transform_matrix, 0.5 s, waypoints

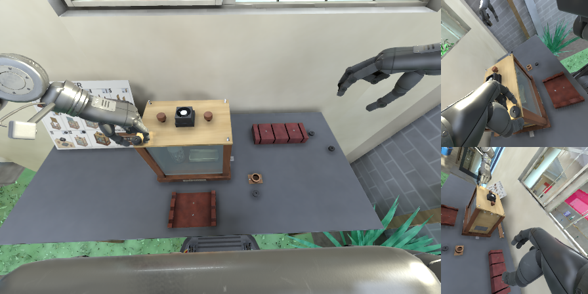R 383 -343 372, 12 17 -98, 56 80 21, 61, tips 15 9 125, 24 84 125, 6 84 126, -10 40 66, -22 39 60. L 344 219 273, -1 0 -100, -24 97 0, 20, tips 15 -22 124, 17 -71 125, 6 -44 66, -10 -43 58, -22 -41 52. Base. Head -2 54. Camera 86 -3 622, 55 -2 -83, -3 -100 0
right matrix: -0.819 0.562 0.120 0.383 0.574 0.801 0.168 -0.343 -0.002 0.207 -0.978 0.372; gripper: 0.061; thumb: 0.015 0.009 0.125; index: 0.024 0.084 0.125; middle: 0.006 0.084 0.126; ring: -0.010 0.040 0.066; little: -0.022 0.039 0.060
left matrix: -0.972 -0.236 -0.011 0.344 -0.236 0.972 0.003 0.219 0.010 0.005 -1.000 0.273; gripper: 0.020; thumb: 0.015 -0.022 0.124; index: 0.017 -0.071 0.125; middle: 0.006 -0.044 0.066; ring: -0.010 -0.043 0.058; little: -0.022 -0.041 0.052
base: 0.000 0.000 0.000
head: -0.034 0.941

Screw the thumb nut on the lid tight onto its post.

right matrix: -0.819 0.561 0.122 0.382 0.574 0.801 0.168 -0.343 -0.003 0.207 -0.978 0.372; gripper: 0.060; ring: -0.010 0.040 0.065; little: -0.021 0.039 0.059
left matrix: -0.967 -0.253 -0.002 0.349 -0.253 0.967 0.003 0.221 0.001 0.003 -1.000 0.274; gripper: 0.017; thumb: 0.015 -0.025 0.124; index: 0.015 -0.070 0.125; middle: 0.006 -0.044 0.074; ring: -0.010 -0.041 0.066; little: -0.021 -0.039 0.060
head: -0.035 0.941
